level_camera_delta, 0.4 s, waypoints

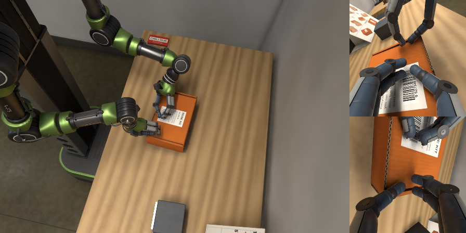R -59 1103 439, 64 76 3, 76 -64 3, 9, tips 0 -12 144, 12 14 147, -12 14 146. L -28 1104 525, -12 44 -89, -80 48 34, 5, tips 0 12 146, 12 -10 147, -12 -9 146. Base. Camera 1200, 2 91 42, 100 -2 0

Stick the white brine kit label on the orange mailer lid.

R500502500500500500509t500491503i500500500m500499500 L543502474500500500509t500509502i500500500m500500500 B500500500
